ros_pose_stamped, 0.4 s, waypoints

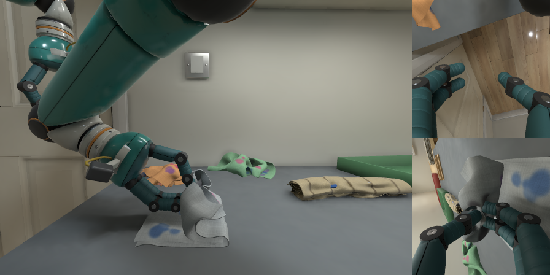R 458 29 48, 1 -87 -50, 0 50 -87, 0, tips 0 -8 142, 12 8 145, -12 8 145. L 558 316 185, 1 0 -100, -94 34 -1, 45, tips 0 32 145, 12 -30 147, -12 -30 146. Base. Head 0 5. Camera 183 0 162, 100 0 -9, 0 -100 0
right_pose: {position: {x: 0.4583, y: 0.0288, z: 0.0478}, orientation: {x: -0.004, y: 0.866, z: -0.499, w: 0.006}}
right_gripper: {position: 0.0000}
right_thumb: {thumb_x: 0.0000, thumb_y: -0.0079, thumb_z: 0.1425}
right_index: {index_x: 0.0115, index_y: 0.0081, index_z: 0.1447}
right_middle: {middle_x: -0.0115, middle_y: 0.0075, middle_z: 0.1448}
left_pose: {position: {x: 0.5582, y: 0.3156, z: 0.1855}, orientation: {x: -0.576, y: 0.818, z: -0.004, w: 0.001}}
left_gripper: {position: 0.0450}
left_thumb: {thumb_x: 0.0000, thumb_y: 0.0319, thumb_z: 0.1454}
left_index: {index_x: 0.0115, index_y: -0.0303, index_z: 0.1467}
left_middle: {middle_x: -0.0115, middle_y: -0.0302, middle_z: 0.1463}
base: {forward: 0.0000, left: 0.0000, turn_left: 0.000}
head: {pan: 0.000, tilt: 0.086}

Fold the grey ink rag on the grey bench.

right_pose: {position: {x: 0.4582, y: 0.0337, z: 0.0464}, orientation: {x: -0.001, y: 0.879, z: -0.478, w: 0.004}}
right_thumb: {thumb_x: 0.0000, thumb_y: 0.0061, thumb_z: 0.1350}
right_index: {index_x: 0.0115, index_y: -0.0038, index_z: 0.1391}
right_middle: {middle_x: -0.0115, middle_y: -0.0040, middle_z: 0.1397}
left_pose: {position: {x: 0.5581, y: 0.3154, z: 0.1858}, orientation: {x: -0.576, y: 0.818, z: -0.004, w: 0.001}}
left_gripper: {position: 0.0456}
left_thumb: {thumb_x: 0.0000, thumb_y: 0.0318, thumb_z: 0.1454}
left_index: {index_x: 0.0115, index_y: -0.0306, index_z: 0.1468}
left_middle: {middle_x: -0.0115, middle_y: -0.0304, middle_z: 0.1464}
base: {forward: 0.0001, left: -0.0002, turn_left: 0.000}
head: {pan: 0.000, tilt: 0.087}
